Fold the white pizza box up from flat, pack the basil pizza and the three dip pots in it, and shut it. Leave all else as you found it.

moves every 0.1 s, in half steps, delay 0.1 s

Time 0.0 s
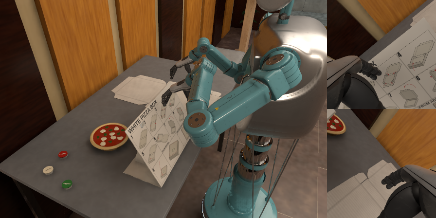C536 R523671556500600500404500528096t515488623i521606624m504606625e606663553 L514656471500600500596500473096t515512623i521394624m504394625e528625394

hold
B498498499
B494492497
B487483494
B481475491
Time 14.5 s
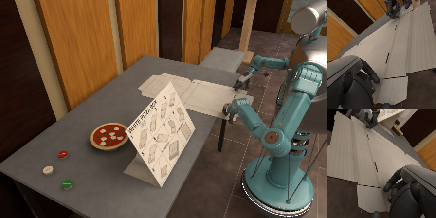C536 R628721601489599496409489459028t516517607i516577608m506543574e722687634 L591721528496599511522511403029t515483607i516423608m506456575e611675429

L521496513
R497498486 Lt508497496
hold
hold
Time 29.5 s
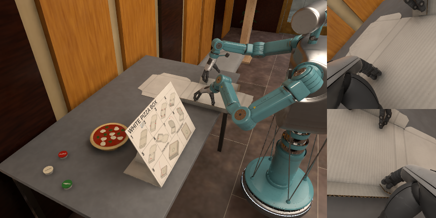C536 R582707627533593518419537455096t515488623i522606624m504606625e654663634 L560717563498600502578503438096t516511622i521395624m504393625e592681476

Lm500507502
hold
hold
Rm499499500
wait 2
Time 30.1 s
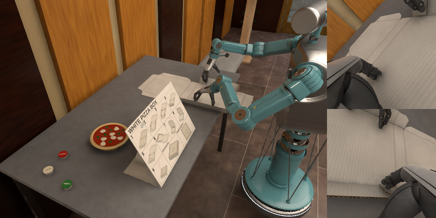C536 R581707627533593518419537455096t515487623i522606624m504606626e654663634 L560717563498600502578503438096t516511622i521395624m504393625e592681476

R490480493500504498500
R481458483500508498500 Lt499496501
R477446477500510500500m500500499 Lm501507501
R479450481500510500500m500501500
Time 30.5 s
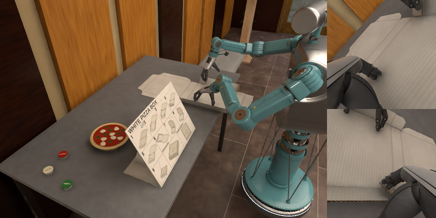C536 R579702625534593516417538458096t515487623i522606624m504606626e650660632 L560717564498600502578503438096t515511622i521395624m504393625e592681476

R487468489
R494488496
R498500500
Lm500507502
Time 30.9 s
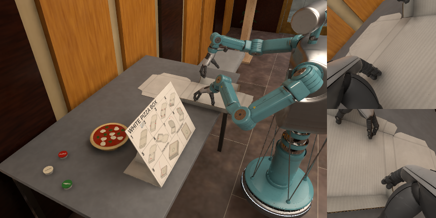C536 R577696623534593515416537461096t515487623i522606624m504607625e648658631 L560717564498600502579503438096t515511622i521395624m504393625e592681476

hold
hold
hold
R498502498500502500500 L502512496
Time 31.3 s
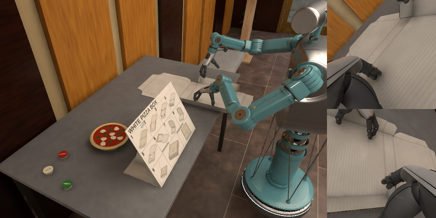C536 R577696623534593515416537461096t515487623i522606624m504607625e648658631 L560717564498600502579503438096t515511622i521395624m504393625e592681476

R502506494500508504500 L502476496
R503510488500516508500 L502434496e476472503
R505508486499518512500 L506410496500504498500t500502500m501500500
R507510484499518512500 L512420491500510498500t500504500m500495499
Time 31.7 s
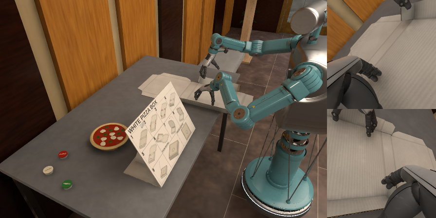C536 R577697621532594513412534468096t515487623i522606624m504607625e652662633 L561709563499600501578501438095t515507623i521395624m504400627e588677476

R505510484499520512500 L519446485500520498500t500504500m500494499
R505512484498520510500 L525468481502528496500
R505512484498518510500 L531484476502532496500t501501500m500498499
R507510484498518510500 L535494474502534496500
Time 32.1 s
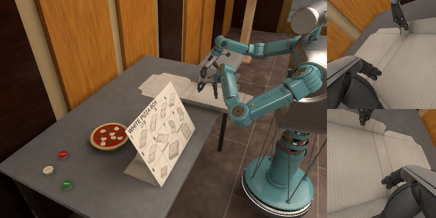C536 R578699618525596508406527479096t515487623i522606624m504607625e655666634 L564699560501600502570501428096t515512623i521395624m504394626e587674473

R505510484499518512500 L537498474504536496500
R505510484501518512500 L537498474504536496500
R505512484500520510500 L537498474504536496500
R507512484498520510500 L537500474502536494500
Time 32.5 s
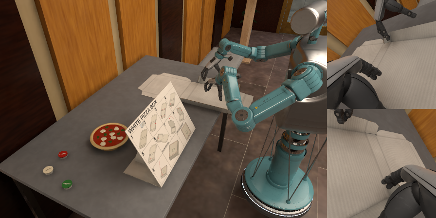C536 R579701614517598505402517493096t515487623i522606624m504607626e660672634 L573697554504600504546501411096t515512623i521395624m504394625e588672461

R507512484498518510500 L535498474502536494500
R505510484498518510500 L535498474504538496500
R505510484499518512500 L535498474504538496500
R505510484499518512500 L537498472502536496500
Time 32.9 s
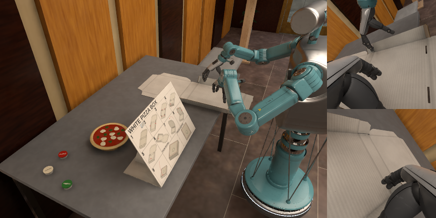C536 R580703611511599502401511506096t515487623i522606624m504607626e663676633 L580697549507600504523502403096t515512623i521395624m504394625e589671455

R507514484498518510500 L537498474502536496500
R505518484500516508500 L535498474502536496500
R503526488500514508500 L535498474502536496500
R504536490500510506500 L537498474504536496500
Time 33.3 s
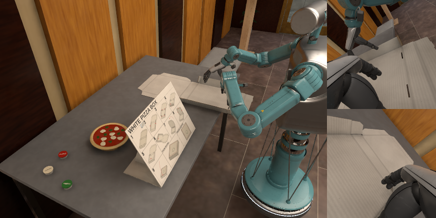C536 R581707607502600500402502520096t515487623i522606624m504607626e667682631 L589696543511599503493504400096t515512623i521395624m504394625e590669449

R504544494500506504500 L537500476504536496500
R502548496500504502500 L535504476502534496500
R500540498 L529518483500530496500
R500528500 L525538489500524496500
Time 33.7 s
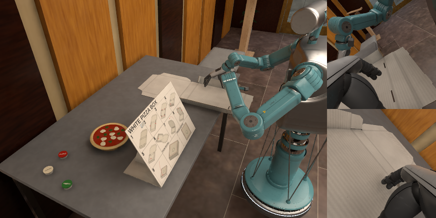C536 R582716605500600500403500524096t515487623i522606624m504607626e670686628 L597697538514599502468507406096t516512623i521395624m504394625e591669447

R500520500 L518564497500514498500
R502522500m501500500 L512578507500506498500
R502522500 L517554529
L522520549500500500500
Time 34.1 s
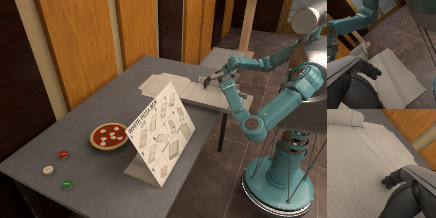C536 R581718605497600501403497524096t515487623i522606624m503606625e671686628 L601710538516599501459508409096t516512623i521395624m504394625e594675449

R502520502498500494500m501501501 L521502559
Rt501502501 L515500559
L499504560502496500500t498496501
Rm501502501 L481504557502488500500
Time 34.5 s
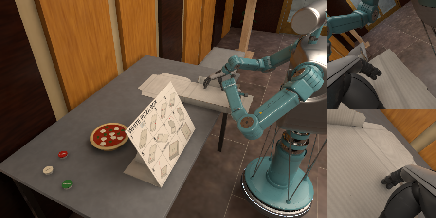C536 R581718605497600501403497525096t515487623i522606624m504605625e671686628 L605710550516599501459507409096t517515622i521395624m504394625e592678461

R504520500 L464502548502478500500t497496501e491500530
Rt501503501 L452500538500468500500e495496516
L445502527500464500500e498498506
R502520500m501502501 L443500519502464500500
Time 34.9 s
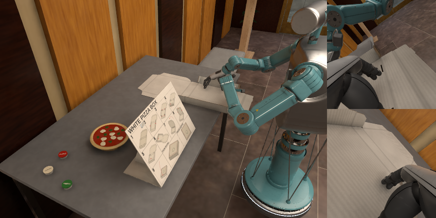C536 R581718605497600501403497525096t515487623i522606624m504606625e672686628 L597711559515599503477507403096t515511623i521395624m504394625e591678466

L440500507502462500500t498499500
L440500497500462500500
Rt501503501 L447502491500466500500
Rm501502501 L455496488500472500500t499501500
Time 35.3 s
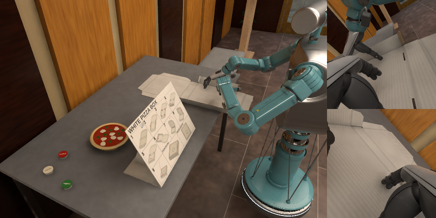C536 R581718605497600501403497525096t515487623i522606624m504606625e672686628 L585710560514599508504508400096t515510623i521395624m504394625e592678463

L474464493
L486430501498498502500t499502499
L474432499494496500500
L450450496490488498500t500501499
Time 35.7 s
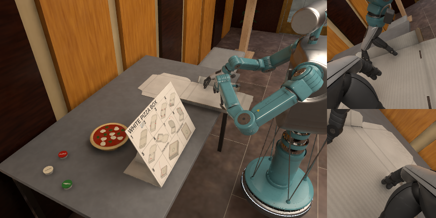C536 R581718605497600501403497525096t515487623i522606624m504606625e672686628 L580701559512599509513507401096t514511623i521395624m504394625e588674464

Rm501503501 L423474490486480499500t501501500
Rt501504501 L405490487484472501500
L395498485482468501500
L393500485482466501500
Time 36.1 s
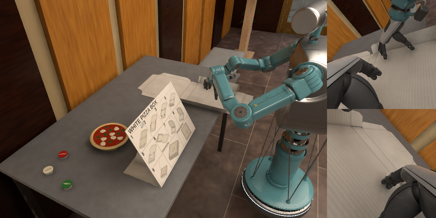C536 R581718605497600501403497525096t515487623i522606624m504606626e672686628 L566696557512599502527498404096t515513623i521395624m504394625e585669467

L393500483482466501500
L393500483482466501500
L393500485482466501500
Rt502504501 L397504485484468503500
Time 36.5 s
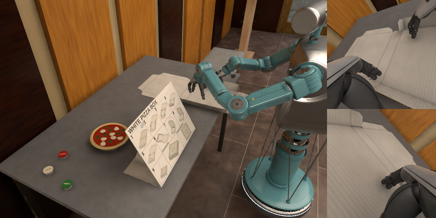C536 R581718605497600501403496525096t515488623i522606624m504606626e672686628 L541695552514599491553484416096t515512623i521395624m504394625e580660477

L411520488486472503500
L434540493488478503500
Rm501503500 L466558510
Rt501505501 L495562524
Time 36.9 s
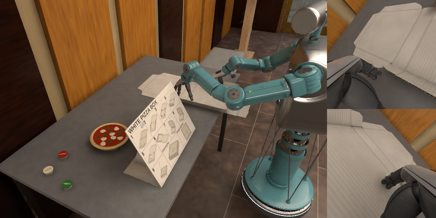C536 R581718605497600501403496525096t515488623i522606624m504606626e672686628 L525700549516597484567477429096t515512623i521395624m504394625e579657486

L516546539
L523518551
L523504557498508500500
Rt501504500 L521500555496516496500
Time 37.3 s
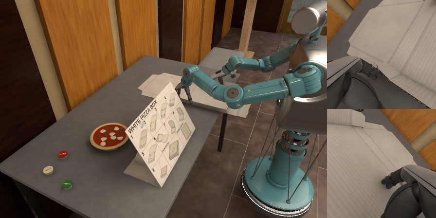C536 R581718605497600501403497525096t515489623i522606624m504607625e672686628 L528707558516597484567478429096t515512623i520395624m504394625e581659493

L526498545492526492500
L534498532488532491500i502498499
Rt501504501m501502500 L539496514486534491500
L542496498486534493500
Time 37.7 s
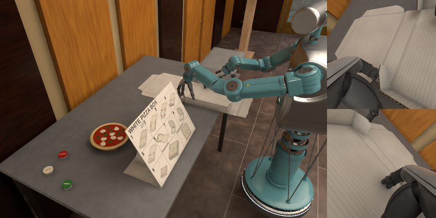C536 R581718605497600501403497525096t516490622i522606624m504607625e671686628 L535706566516595474551469419096t515512623i521396625m504394625e582656503

Rm501501500 L541498478490534495500i501497499e493506472
L536500462494534496500i501496498
L522504453498532498500i501495498
Rm500502501 L510508451500528498500
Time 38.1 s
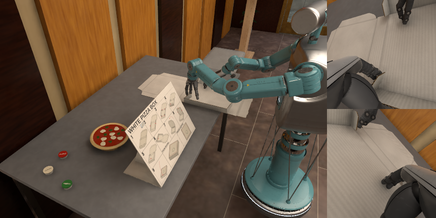C536 R581718605498600501403497525096t516489622i522606624m504607625e671686628 L543705560511593465528463412096t515512623i522395625m504394625e581658494

L500510452500522498500
L494512458498516498500i500496498
L493510474498510498500i499498499
hold
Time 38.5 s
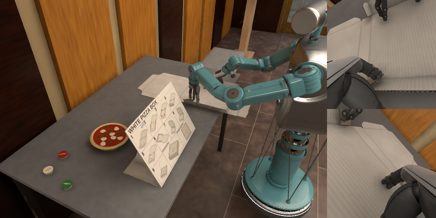C536 R581718605497600501403497525096t515489622i522606624m504607625e671686628 L544707551506593463516463408096t515512623i522395625m504393625e580660487

hold
Li500497499m499502501
hold
Rm501501501
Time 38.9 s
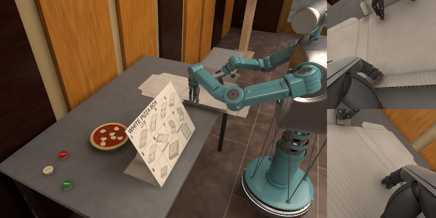C536 R581718605497600501403497525096t516489623i522606624m504607625e671686628 L543707550506593463514463408096t515512623i521397625m504393625e580660487

L496504500
L494506500m500502500
hold
Lm500502500
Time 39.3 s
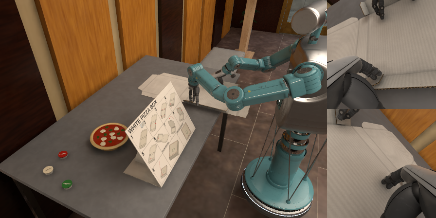C536 R581718605497600501403497525096t516489623i522606624m504607625e671686628 L543707550506593463514463408096t515512623i521395625m504394625e580660487

hold
Lm499502501
hold
Rm501501501
hold
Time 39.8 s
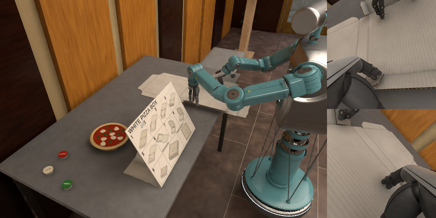C536 R581718605497600501403497525096t516489623i522606624m504607625e671686628 L543707550506593463514463408096t515512623i521395625m504394626e580660487

hold
hold
Rt500504501
Lm499501500
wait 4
L498500502
L499482512500496500500
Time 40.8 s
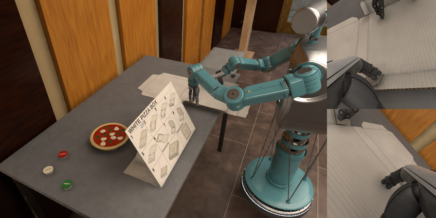C536 R581717605497600501403497525096t515489623i522606624m504606625e671686628 L543707550506593463514463408096t515512623i521395625m504394625e580660487

L501460524500492500500
L503448530500490500500
Rm501501500 L503450530500490500500m501499500
L501468520
